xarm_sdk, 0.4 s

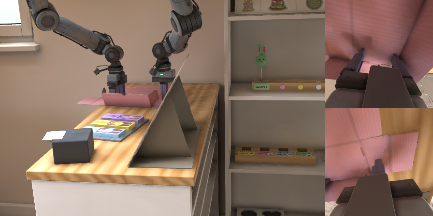R 398 -158 32, 0 0 -100, -7 -100 0, 0. L 410 64 14, 0 -1 -100, -100 7 0, 80. Base. Camera -1436 -648 534, 93 25 -28, 25 -97 -5
right.set_servo_cartesian([398.5, -158.3, 32.4, 179.9, -0.1, -3.8])
right.set_gripper_position(0)
left.set_servo_cartesian([409.8, 64.1, 13.8, -179.9, -0.4, -94.0])
left.set_gripper_position(724)
base.move(0.0, 0.0, 0.0)

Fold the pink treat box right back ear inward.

right.set_servo_cartesian([468.4, -193.3, 31.5, 179.9, 0.0, -3.8])
left.set_servo_cartesian([403.7, 67.5, 3.9, -180.1, -0.2, -93.9])
left.set_gripper_position(726)
